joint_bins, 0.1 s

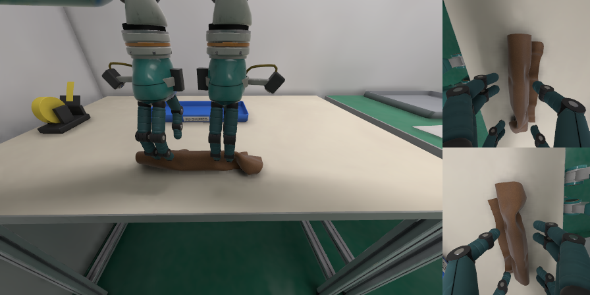R joints 98 36 -84 96 87 -78 -91, 444 -8 66, 1 1 -100, -99 13 -1, 55, tips 0 -36 146, 12 36 147, -12 36 147. L joints 80 46 -65 104 -103 91 66, 449 103 66, 1 1 -100, 99 -13 1, 56, tips 0 36 146, 12 -37 147, -12 -36 147. Torso joints 461. Base. Head 0 34. Camera 195 0 225, 83 0 -56, 0 -100 0

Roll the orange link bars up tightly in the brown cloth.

127 128 129 127 128 128 140 113 128 128 128 128 128 128 128 128 128 129 129 127 127 129 127 113 114 128 128 128 128 128 128 128 128 128 128 128 128 128 128 128
